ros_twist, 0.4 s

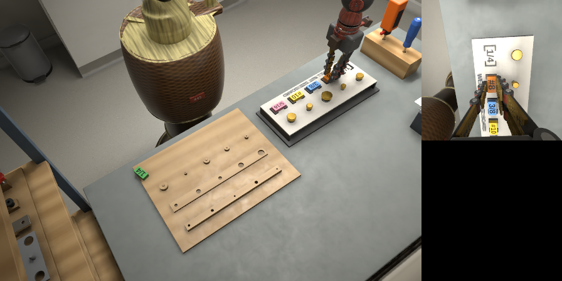R 429 403 72, -5 -3 -100, 99 11 -5, 21. Base. Camera 1026 -256 891, -55 19 -81, 45 89 -9

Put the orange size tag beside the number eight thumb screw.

twist: {linear: {x: -0.005, y: -0.007, z: -0.007}, angular: {x: 0.04, y: -0.06, z: 0.00}}
gripper: {position: 0.000}
cmd_vel: {linear: {x: 0.000, y: 0.000}, angular: {z: 0.000}}
